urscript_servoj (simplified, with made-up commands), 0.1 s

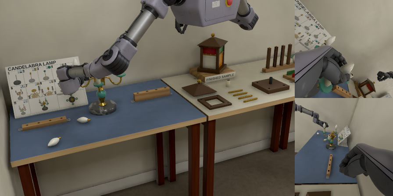R joints 4 47 129 83 -83 -6, 395 -256 376, -21 25 -94, 66 75 5, 0, tips 15 41 124, 21 52 125, 5 49 125, -12 41 60, -27 39 55. L joints 0 46 70 142 -73 -15, 424 354 292, -9 -100 -1, -100 9 -1, 27, tips 15 -26 124, 22 -68 125, 5 -68 125, -12 -43 56, -28 -40 51. Torso joints 710. Base. Camera -1017 1212 831, 71 -58 -40, -65 -76 -5
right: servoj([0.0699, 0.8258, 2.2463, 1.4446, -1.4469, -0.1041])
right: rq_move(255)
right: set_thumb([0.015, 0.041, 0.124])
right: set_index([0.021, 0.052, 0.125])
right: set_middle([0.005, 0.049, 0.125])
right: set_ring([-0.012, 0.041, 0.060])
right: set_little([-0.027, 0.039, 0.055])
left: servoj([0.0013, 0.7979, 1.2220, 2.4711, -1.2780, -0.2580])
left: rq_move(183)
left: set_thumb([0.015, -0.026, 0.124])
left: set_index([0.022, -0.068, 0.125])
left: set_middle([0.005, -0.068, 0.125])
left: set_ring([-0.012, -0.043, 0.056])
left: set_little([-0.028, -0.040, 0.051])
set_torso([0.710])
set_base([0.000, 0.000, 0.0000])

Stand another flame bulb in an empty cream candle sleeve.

right: set_thumb([0.016, 0.045, 0.123])
right: set_index([0.021, 0.049, 0.124])
right: set_middle([0.005, 0.049, 0.124])
right: set_ring([-0.011, 0.041, 0.060])
left: servoj([-0.0597, 0.8625, 1.3594, 2.4136, -1.1513, -0.2548])
left: rq_move(181)
left: set_middle([0.005, -0.069, 0.125])
left: set_ring([-0.012, -0.042, 0.056])
left: set_little([-0.027, -0.040, 0.051])
set_base([0.000, 0.000, -0.0002])
